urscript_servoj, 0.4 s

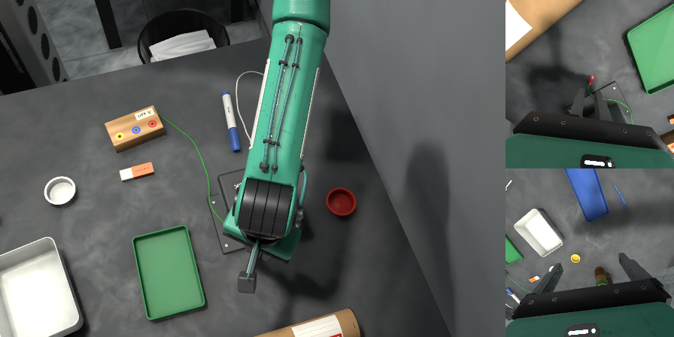R joints 97 19 -83 104 -82 97 -94, 501 8 1079, 0 0 -100, 0 -100 0, 110. L joints 106 80 -124 96 91 -74 -14, 497 576 879, -3 1 -100, -47 -88 1, 19. Torso joints 633. Camera 772 516 1765, -43 6 -90, 6 100 4
servoj([1.6870, 0.3237, -1.4497, 1.8105, -1.4261, 1.6970, -1.6391]) # right
rq_move(0) # right
servoj([1.8477, 1.3978, -2.1601, 1.6671, 1.5866, -1.2828, -0.2398]) # left
rq_move(210) # left
set_torso([0.633])

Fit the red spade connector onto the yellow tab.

servoj([1.8389, 1.3971, -2.1617, 1.6670, 1.5847, -1.2724, -0.2389]) # left
